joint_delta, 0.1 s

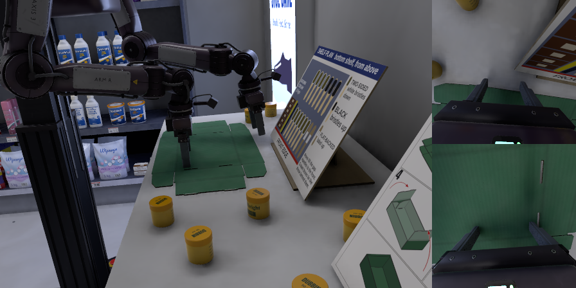R joints -19 13 -34 103 5 -81 31, 279 -75 15, 0 0 -100, 2 -100 0, 110. L joints 11 -3 -24 73 4 -76 27, 501 59 31, 14 -1 -99, 10 -99 2, 70. Torso joints 866. Base. Camera 354 -1036 389, 1 94 -34, 100 -4 -8

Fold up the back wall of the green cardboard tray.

R501499501490499507499501 L500500500499500501500500 T499 B500500500
